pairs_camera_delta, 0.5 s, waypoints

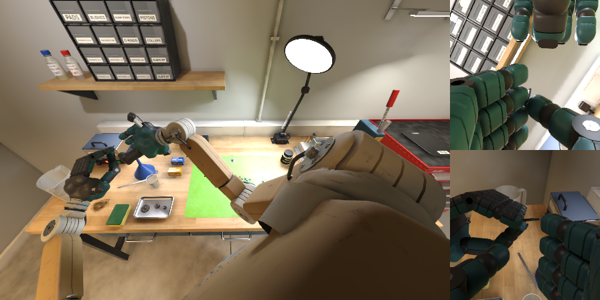R -377 -5 595, -89 22 40, 13 -72 68, 36, tips 0 -33 181, 43 29 184, 14 29 184, -14 29 184, -43 29 184. L -481 21 608, 9 -86 51, 50 48 72, 0, tips 0 15 179, 43 -7 183, 14 -7 183, -14 -7 183, -43 -7 183. Camera 731, 0 -71 -70

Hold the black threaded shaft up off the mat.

R: position x=+15 y=-4 z=+15 rotation rx=-0.6 ry=+2.6 rz=-0.8 grip=-3 thumb thumb_x=+0 thumb_y=+2 thumb_z=-1 index index_x=+0 index_y=-1 index_z=+0 middle middle_x=+0 middle_y=-1 middle_z=+0 ring ring_x=+0 ring_y=-1 ring_z=+0 little little_x=+0 little_y=-1 little_z=+0 | L: position x=+3 y=-2 z=-3 rotation rx=+0.4 ry=+3.3 rz=-0.8 thumb thumb_x=+0 thumb_y=-4 thumb_z=-1 index index_x=+0 index_y=+2 index_z=-1 middle middle_x=+0 middle_y=+3 middle_z=-1 ring ring_x=+0 ring_y=+2 ring_z=-1 little little_x=+0 little_y=+2 little_z=-1
